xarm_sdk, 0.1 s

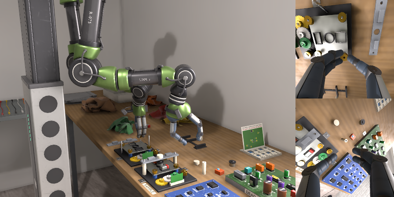R 330 -365 947, 35 -20 -91, 76 -51 41, 37, tips 0 -28 145, 12 27 146, -12 26 146. L 294 -20 867, -1 -8 -100, 16 98 -8, 9, tips 0 15 145, 12 -11 146, -12 -11 146. Base. Camera -282 -1184 1330, 46 86 -22, 88 -47 -2
right.set_servo_cartesian([329.7, -365.4, 947.3, 156.0, -1.4, 57.0])
right.set_gripper_position(249)
right.move_thumb(0.0, -27.5, 145.3)
right.move_index(11.5, 26.8, 146.4)
right.move_middle(-11.5, 26.3, 146.4)
left.set_servo_cartesian([294.1, -19.7, 867.1, -175.5, 0.4, 170.7])
left.set_gripper_position(60)
left.move_thumb(0.0, 14.7, 144.8)
left.move_index(11.5, -11.3, 146.3)
left.move_middle(-11.5, -11.4, 146.3)
base.move(0.0, 0.0, 0.0)

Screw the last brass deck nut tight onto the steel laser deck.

right.set_servo_cartesian([329.2, -364.6, 947.8, 155.9, -1.4, 57.0])
right.set_gripper_position(248)
right.move_thumb(0.0, -27.6, 145.1)
right.move_index(11.5, 27.1, 146.6)
right.move_middle(-11.5, 26.9, 146.5)
left.set_servo_cartesian([293.9, -23.0, 863.3, -175.2, 0.4, 170.7])
left.set_gripper_position(0)
left.move_thumb(0.0, 6.9, 141.6)
left.move_index(11.5, -5.6, 144.0)
left.move_middle(-11.5, -5.7, 144.0)
base.move(0.0, 0.1, 0.0)
